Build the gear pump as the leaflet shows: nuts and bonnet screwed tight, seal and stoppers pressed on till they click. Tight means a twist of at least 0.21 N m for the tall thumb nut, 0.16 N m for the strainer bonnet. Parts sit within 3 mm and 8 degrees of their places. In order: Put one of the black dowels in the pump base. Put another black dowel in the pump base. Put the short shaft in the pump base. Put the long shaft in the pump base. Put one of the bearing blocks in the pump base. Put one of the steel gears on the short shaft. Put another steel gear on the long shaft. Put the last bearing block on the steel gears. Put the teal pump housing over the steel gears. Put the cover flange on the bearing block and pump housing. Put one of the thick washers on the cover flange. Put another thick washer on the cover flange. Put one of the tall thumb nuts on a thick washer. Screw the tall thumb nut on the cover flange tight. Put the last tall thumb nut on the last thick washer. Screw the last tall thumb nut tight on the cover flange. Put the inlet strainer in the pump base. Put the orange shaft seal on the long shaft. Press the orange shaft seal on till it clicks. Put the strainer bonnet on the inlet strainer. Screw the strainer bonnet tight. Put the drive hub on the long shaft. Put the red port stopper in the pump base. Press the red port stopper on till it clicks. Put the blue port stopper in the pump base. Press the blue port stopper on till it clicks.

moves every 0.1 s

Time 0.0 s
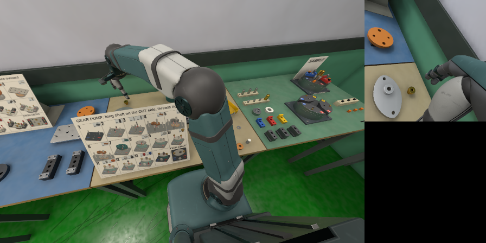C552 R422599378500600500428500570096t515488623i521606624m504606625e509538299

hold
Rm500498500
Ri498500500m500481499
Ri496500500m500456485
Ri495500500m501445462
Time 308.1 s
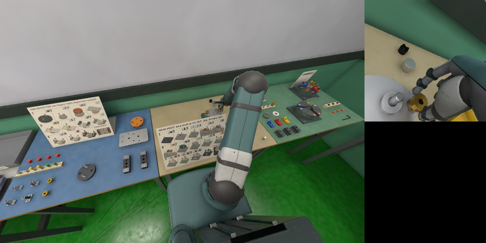C552 R578678423499600500530500595003t500534625i529558625m507545569e556561337

Rt510506499
Rt511506499i495493497
Rt511507498i494493496
Rt512508498i494493496
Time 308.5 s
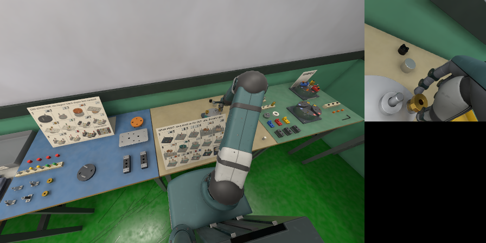C553 R578678423499600500530500595007t504530625i525561625m507545569e556561337

Rt513509497i494492496
Rt512510497i494491497
Rt512511497i495490497
hold
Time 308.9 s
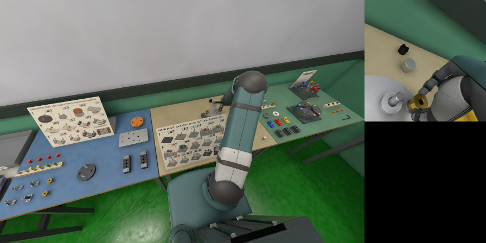C553 R578678423499600500530500595012t512527625i517564625m507545569e556561337

Rt504500500i497501500
Rt502497500i499504500
Rt501496500i500505500
Rt497497500i504503500
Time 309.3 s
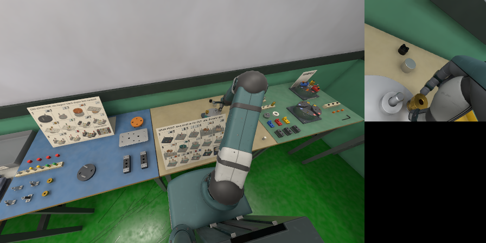C552 R578678423499600500530500595018t515524625i516569625m507545569e556561337

Rt490500500i510499500
Rt485505500i514495500
Rt486508500i513492500
Rt493509499i506492499
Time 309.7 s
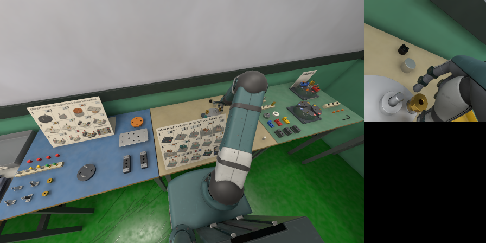C553 R578678423499600500530500595011t498528625i531563626m507545569e556561337

Rt502511499i498490498
Rt509512499i494488497
Rt511508500i494491498
hold
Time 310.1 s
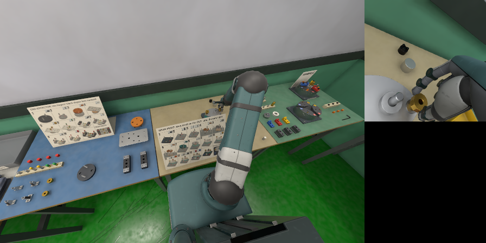C552 R578678423499600500530500595003t501533625i529558625m507545569e556561337

Rt510507499i495493497
Rt510507499i494492497
Rt511507499i494493497
Rt511508498
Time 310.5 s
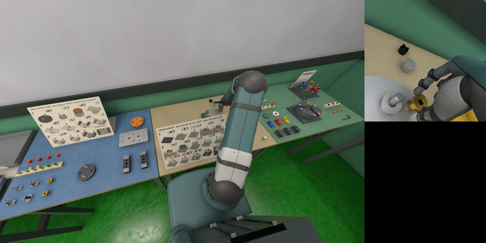C553 R578678423499600500530500595007t503531625i525561626m507545569e556561337

Rt512509498i495492496
Ri495492496
Rt511510498
Rt504499500i498501500
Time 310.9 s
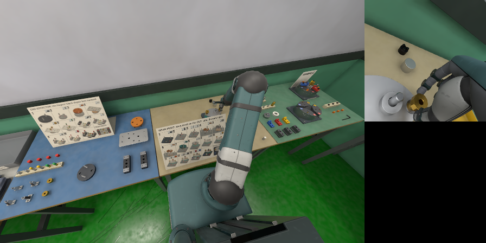C553 R578678423499600500530500595011t508528625i521564625m507545569e556561337

Rt501497499i500503500
Rt499496500i501504500
Rt498497500i502503500
Rt494500500i505500500
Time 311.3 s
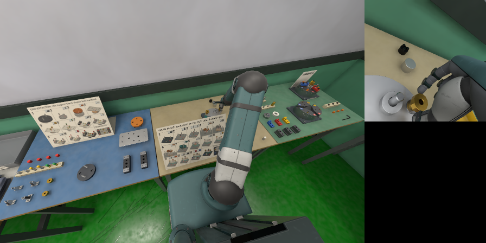C553 R578678423499600500530500595017t507524625i522568625m507545569e556561337

Rt491504500i508496500
Rt491507500i509494500
Rt495507500i506494500
Rt502509500i500492499
